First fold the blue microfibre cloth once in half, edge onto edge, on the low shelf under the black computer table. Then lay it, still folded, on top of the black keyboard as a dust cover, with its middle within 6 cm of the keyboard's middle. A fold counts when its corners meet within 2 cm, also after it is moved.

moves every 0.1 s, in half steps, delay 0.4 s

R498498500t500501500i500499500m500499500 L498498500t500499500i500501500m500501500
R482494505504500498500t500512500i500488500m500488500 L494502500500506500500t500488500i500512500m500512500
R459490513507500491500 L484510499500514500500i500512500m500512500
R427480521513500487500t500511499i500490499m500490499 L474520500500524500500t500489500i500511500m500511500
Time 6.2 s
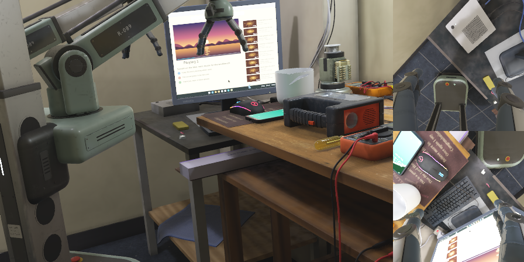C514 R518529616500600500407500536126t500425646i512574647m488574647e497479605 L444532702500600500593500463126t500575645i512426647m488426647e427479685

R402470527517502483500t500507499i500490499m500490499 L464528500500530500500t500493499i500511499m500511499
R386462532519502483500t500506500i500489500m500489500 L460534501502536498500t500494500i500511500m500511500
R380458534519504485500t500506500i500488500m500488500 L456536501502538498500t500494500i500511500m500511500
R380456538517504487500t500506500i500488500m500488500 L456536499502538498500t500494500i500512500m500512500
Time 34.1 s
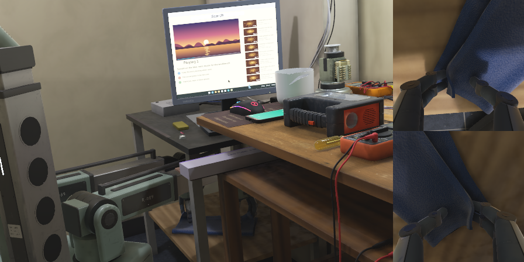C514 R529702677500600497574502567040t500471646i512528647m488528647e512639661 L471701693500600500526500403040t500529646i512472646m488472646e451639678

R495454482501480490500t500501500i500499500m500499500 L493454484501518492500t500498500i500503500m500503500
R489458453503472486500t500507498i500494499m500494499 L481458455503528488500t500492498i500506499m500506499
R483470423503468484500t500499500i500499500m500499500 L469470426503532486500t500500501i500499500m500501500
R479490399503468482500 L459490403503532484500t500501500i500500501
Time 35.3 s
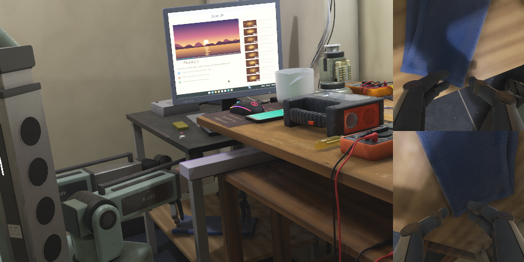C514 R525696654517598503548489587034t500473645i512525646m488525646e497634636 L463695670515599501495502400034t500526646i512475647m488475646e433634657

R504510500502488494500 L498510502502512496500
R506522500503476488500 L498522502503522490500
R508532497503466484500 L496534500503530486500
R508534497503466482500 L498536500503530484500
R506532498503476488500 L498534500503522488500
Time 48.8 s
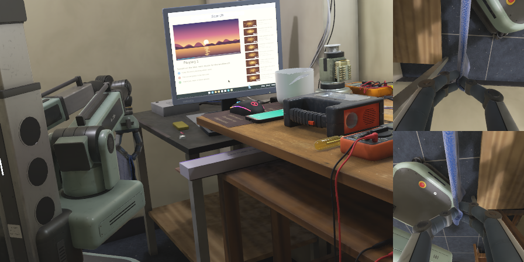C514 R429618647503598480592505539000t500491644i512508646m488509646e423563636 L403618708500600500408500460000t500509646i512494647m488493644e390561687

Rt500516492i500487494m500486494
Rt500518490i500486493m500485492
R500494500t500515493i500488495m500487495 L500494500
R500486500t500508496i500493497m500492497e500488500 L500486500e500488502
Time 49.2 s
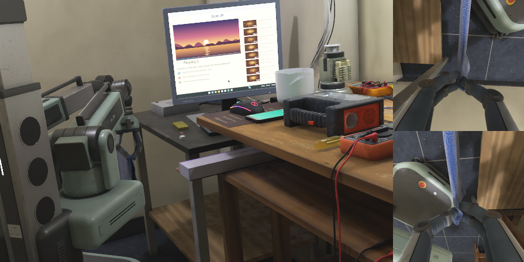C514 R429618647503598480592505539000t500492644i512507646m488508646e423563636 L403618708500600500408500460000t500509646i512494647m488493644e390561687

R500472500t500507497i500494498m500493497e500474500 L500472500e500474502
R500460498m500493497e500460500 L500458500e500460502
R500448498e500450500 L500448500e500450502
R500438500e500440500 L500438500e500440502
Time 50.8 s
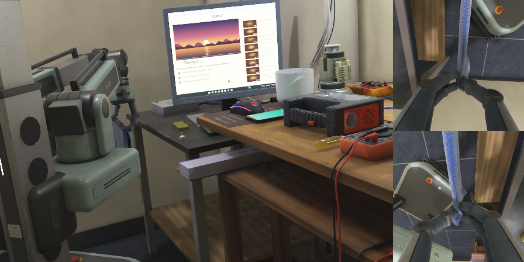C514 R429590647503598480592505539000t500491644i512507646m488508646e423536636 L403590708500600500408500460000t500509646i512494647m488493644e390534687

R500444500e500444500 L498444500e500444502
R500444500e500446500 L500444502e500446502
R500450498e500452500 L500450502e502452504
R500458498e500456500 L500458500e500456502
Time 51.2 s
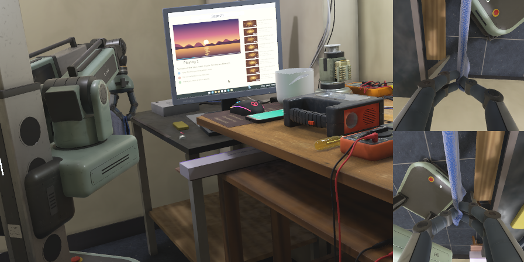C514 R429581647503598480592505539000t500491644i512507646m488508646e423527636 L403581709500600500408500460000t500509646i512494647m488493644e390524687

R500468498e500468500 L500468500e500468502
Rt500511495i500491496m500491496 L500482500
Rt500513494i500490495m500489495
Rt500515493i500488495m500487495
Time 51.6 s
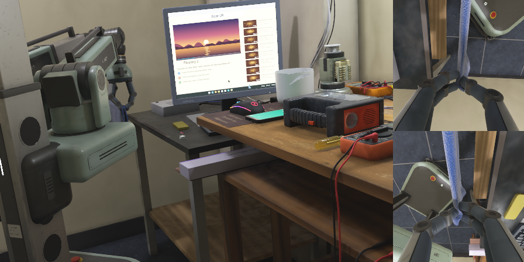C514 R429571647503598480592505539000t500491644i512507646m488508646e423517636 L403572709500600500408500460000t500509646i512494647m488493644e390515687

Rt500517492i500487494m500486494
Rt500518490i500485493m500484492
Rt500519490
hold
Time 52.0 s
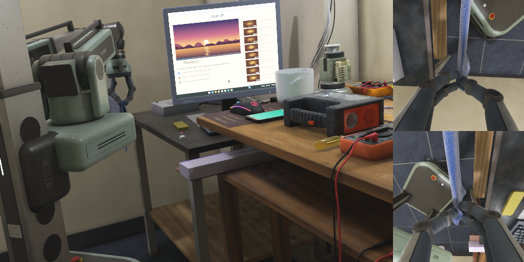C514 R429568647503598480592505539000t500491644i512507646m488508646e423513636 L403568709500600500408500460000t500509646i512494647m488493644e390511687

hold
hold
hold
hold
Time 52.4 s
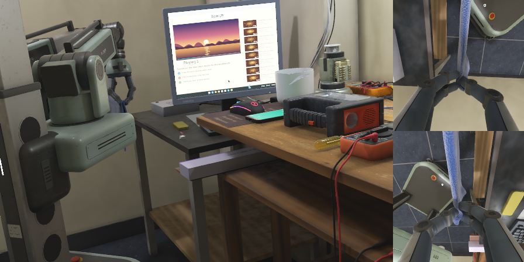C514 R429568647503598480592505539000t500492644i512507646m488508646e423513636 L403568709500600500408500460000t500509646i512494647m488493644e390511687

hold
R516476503504494500500 L502478498504496502500
R533454508512488499500 L504454494510488503500
R553424510520480499500 L507422487518480505500
R563406508526474498500 L509404481523476506500
R567392505528472498500 L510392473524472504500
R564386500530470496500 L510386467526472504500
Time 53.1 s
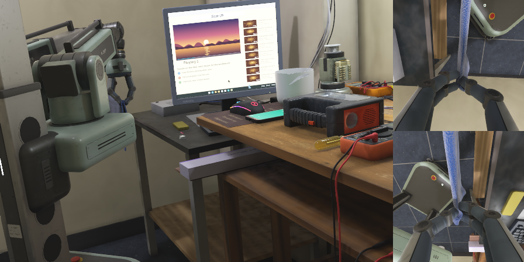C514 R429567647504598480592505539000t500492644i512507646m488508646e424513635 L403567709500600501408500460000t500509646i512494647m488493644e390510687

R560384496532470496500 L505384460526470502500
R553382490532468494500 L501382454526470502500
R545382485532470492500 L494382448524470500500
R539382481531470490500 L490382443522470496500
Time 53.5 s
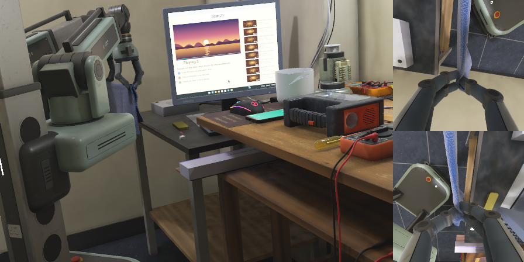C514 R439553649506600494586498552000t500492644i512507646m488508646e430501630 L404553706496599512414503449000t500509646i512494647m488493644e393499679

R532386476531470488500 L487386435520470493500
R534394472529468484500 L487394427517470487500
R546410463523468482500 L500412414513470481500
R561432454515470479500 L515432403508472477500
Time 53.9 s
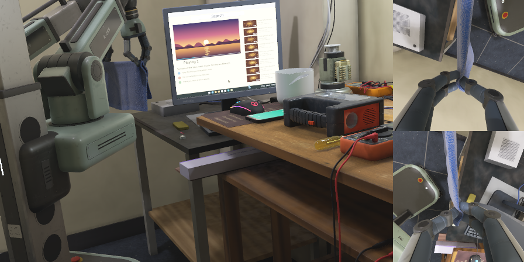C514 R449533649508599514575485565000t500492644i512508646m488508646e436486621 L405533699492596526425512435000t500509645i512494647m488493645e395485665

R578460444505472480500 L539462397502474476500
R592486441497474480500 L555486396496476474500
R601510451489476481500t500512494i500488495m500488495 L565512395490476473500
R608528466483474481500t500507497i500493497m500493497 L569528397484474473500
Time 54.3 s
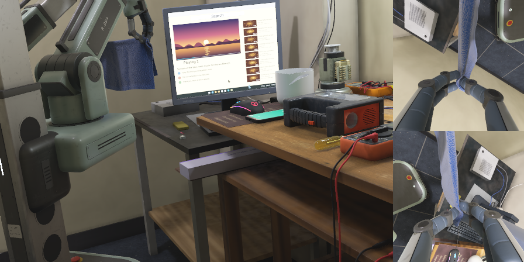C514 R455514645511594533560467573000t500493644i512508646m488508646e439474609 L403514687493593535438524425000t500509645i512494647m488493645e393471650

R611538484483472481500 L571538401478472473500
R614544496483472481500 L576544407474470478500
R615546506487470483500 L584546414473468480500
R615546512489470487500t500508496i500491496m500492496 L591546422473468484500
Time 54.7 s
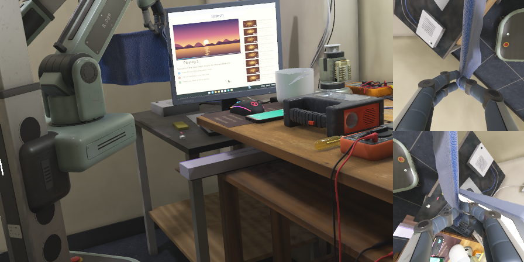C514 R469510635516592536543461581000t500493644i512508647m488508646e448472600 L411510669502594535454532417000t500509645i512494647m488493645e394468636

R618544518493468490500 L599544429475468486500
R618542522495470492500t500507497i500492497m500493497 L604544437477470488500
R618540526499470492500 L610544444479470489500
R616538528504472494500 L613542450483472491500
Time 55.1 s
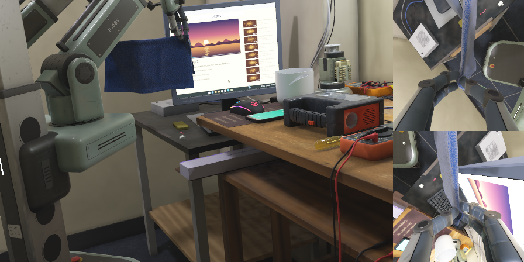C514 R489517633520593530525466591000t500492644i512509647m488508646e462476602 L424517652510596525474526407000t500509645i512495647m488493645e400473627

R616536530506472496500 L617538454486474495500
R614534530508472497500 L619536460488476495500
R616532532508474497500 L622534467488478497500
R616530532510476497500 L625534477490478497500
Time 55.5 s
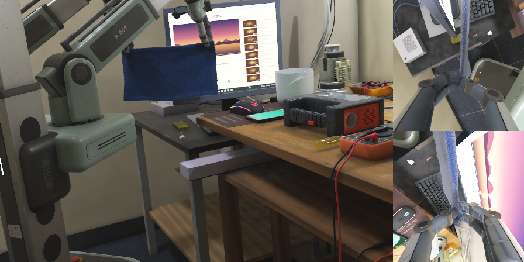C514 R509525637519593530506468595000t500492644i512508647m488508646e480481606 L442524641514598514494515401000t500509645i512495647m488493645e413477624

R619528534510478499500 L625532487492480499500
R619528534510478499500t500509496i500491496m500492497 L628532495492480499500
R621528534512478499500t500508497i500492497 L626532501492482501500
R616528532512478499500 L625532505492484501500
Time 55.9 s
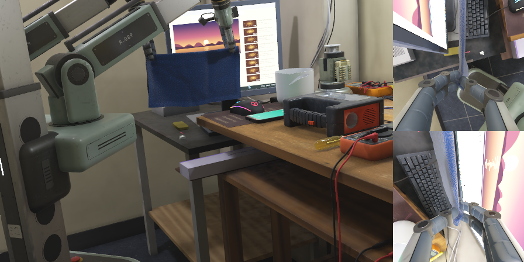C514 R529532642514592537490465593000t500492644i512509647m488508646e500485608 L462531633515598509509508401000t500509645i512495647m488493645e431481621

R604524529512480499500 L611528506494486500500
R584518524508484499500 L590522504496488500500
R553510516 L556514502
R525502508502496500500
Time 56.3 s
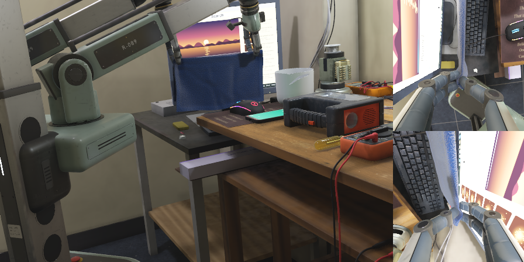C514 R549537648509590544478459589000t500492644i512509647m488508646e522490611 L484536632514599507521504402000t500509645i512495647m488493645e452484622

Rt500510495i500490495m500490496
Rt500512494i500488495m500489495
Rt500514493i500486494m500487494
Rt500516492i500485493m500486493
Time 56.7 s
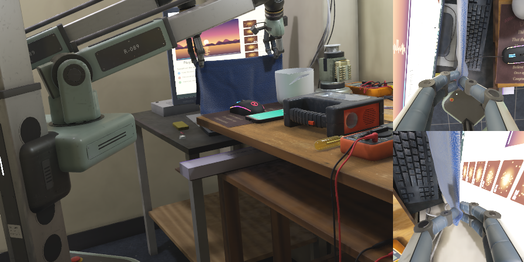C514 R565541652504587549469454583000t500492645i512509647m488508647e540494613 L500540632513599505528502404000t500509645i512495647m488493645e469486623

Rt500518490i500484492m500484492
Ri500483492
hold
Rt500518490
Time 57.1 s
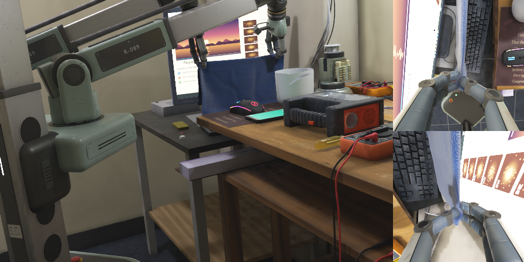C514 R566541652503587549469454583000t500493644i512508647m488508647e541494613 L501540632513599505529502404000t500509645i512495647m488493645e470487623

hold
hold
hold
hold
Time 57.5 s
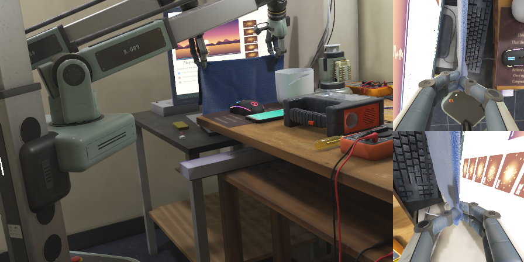C514 R566541652503587549469454583000t500493644i512508647m488508646e541494613 L501540632513599505529502404000t500509645i512495647m488493645e470487623

hold
hold
hold
R496500502 L496504502498508500500
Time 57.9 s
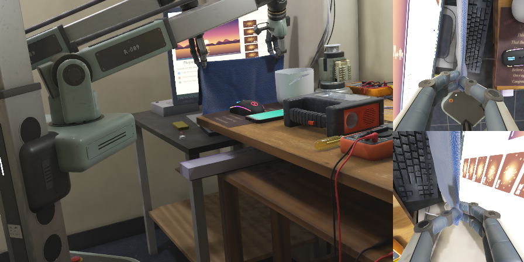C514 R566541652503587549469454583000t500493644i512508647m488508646e541494613 L501540632513599505529502404000t500509645i512495647m488493645e470487623

R494502504502502500500 L496508504498516500500
R495508508 L495512508498526500500
R495512508 L495516508500532500500
R495514508 L495520508500536502500
R494516506502502500500 L494524506500538502500
